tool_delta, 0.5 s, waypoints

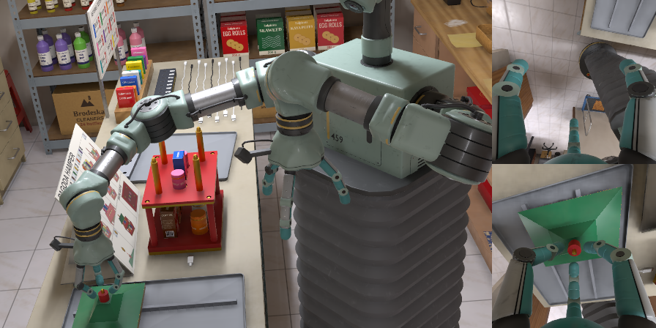R -421 1015 1285, 0 100 0, 66 0 75, 35, tips 0 -25 146, 22 13 147, -22 13 146. L 39 659 1026, 0 100 0, -65 0 76, 142, tips 0 82 147, 71 -41 147, -71 -41 147. Base. Camera 1124, -4 49 87, 100 8 0

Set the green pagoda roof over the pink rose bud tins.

R500500519500500500500t500500500i500500500m500500500 L500500500 B500500500
